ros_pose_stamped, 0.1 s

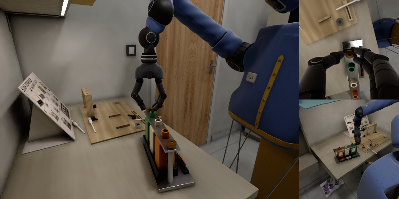R 644 -24 167, 0 0 -100, -99 13 0, 27, tips 0 -25 177, 15 24 178, -15 24 178. Base. Camera 752 592 401, -17 -93 -31, -98 18 0
pose: {position: {x: 0.6439, y: -0.0243, z: 0.1673}, orientation: {x: 0.659, y: -0.752, z: 0.000, w: 0.000}}
gripper: {position: 0.0266}
thumb: {thumb_x: 0.0000, thumb_y: -0.0254, thumb_z: 0.1767}
index: {index_x: 0.0152, index_y: 0.0238, index_z: 0.1785}
middle: {middle_x: -0.0152, middle_y: 0.0236, middle_z: 0.1780}
base: {forward: 0.0000, left: 0.0000, turn_left: 0.000}

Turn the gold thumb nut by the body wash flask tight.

pose: {position: {x: 0.6443, y: -0.0234, z: 0.1678}, orientation: {x: 0.804, y: -0.595, z: -0.001, w: 0.001}}
gripper: {position: 0.0267}
thumb: {thumb_x: 0.0000, thumb_y: -0.0249, thumb_z: 0.1767}
index: {index_x: 0.0152, index_y: 0.0236, index_z: 0.1784}
middle: {middle_x: -0.0152, middle_y: 0.0239, middle_z: 0.1776}
base: {forward: 0.0001, left: 0.0000, turn_left: 0.000}
